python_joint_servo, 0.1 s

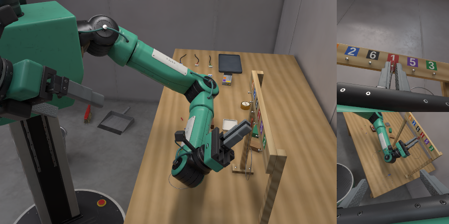R joints 82 23 -46 92 -72 87 -59, 565 12 488, -11 76 -64, 77 48 43, 110. L joints 41 49 -62 101 -83 -99 -90, 614 394 327, 40 49 78, 77 -64 1, 11. Torso joints 657. Camera 1028 -90 769, -71 45 -55, 53 85 1
right.servo_j([1.438, 0.394, -0.797, 1.612, -1.253, 1.516, -1.035])
right.gripper.move(0.110)
left.servo_j([0.714, 0.857, -1.080, 1.757, -1.444, -1.719, -1.572])
left.gripper.move(0.011)
torso.move(0.657)

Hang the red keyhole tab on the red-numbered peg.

left.servo_j([0.715, 0.856, -1.079, 1.751, -1.442, -1.717, -1.567])
left.gripper.move(0.000)
